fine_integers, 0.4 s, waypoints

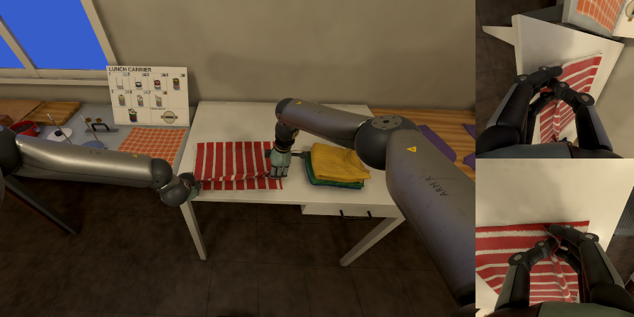R 673 -134 850, 3 2 -100, -100 -5 -3, 0, tips 0 -6 142, 23 1 144, 0 11 147, -23 5 145. L 601 192 863, 66 5 -75, 75 4 66, 0, tips 0 -2 143, 23 2 143, 0 -15 149, -23 3 144. Base. Head 2 47. Camera 136 3 1510, 68 2 -73, 3 -100 0
67308,-13441,85003,-22495,21448,-52,0,0,-627,14230,2303,132,14383,0,1118,14667,-2303,461,14474,60100,19160,86295,17593,18618,7106,0,0,-163,14261,2303,245,14329,0,-1496,14923,-2303,334,14400,0,0,0,302,8188

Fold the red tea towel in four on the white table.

66451,-13495,84898,-22489,21455,-54,5182,0,-3581,14505,2303,3194,14660,0,3336,14657,-2303,3359,14686,60092,19191,86306,17592,18624,7108,4,0,-1040,13798,2303,277,14356,0,76,14358,-2303,432,14351,-10,-1,1,303,8192
